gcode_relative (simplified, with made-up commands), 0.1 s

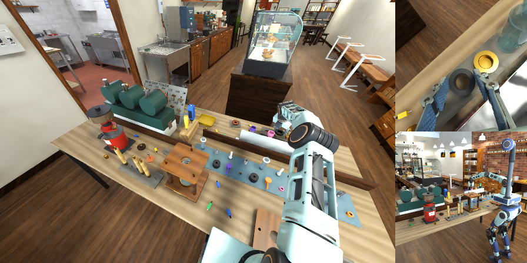R 846 -74 89, 44 -25 -86, -50 -87 0, 56. Base. Head 25 44. Camera -6 170 724, 65 30 -69, 42 -91 0

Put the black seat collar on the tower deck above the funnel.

G91 G1 X0.5 Y-0.5 Z0.9 A0.0 B0.0 C0.0 S45.9
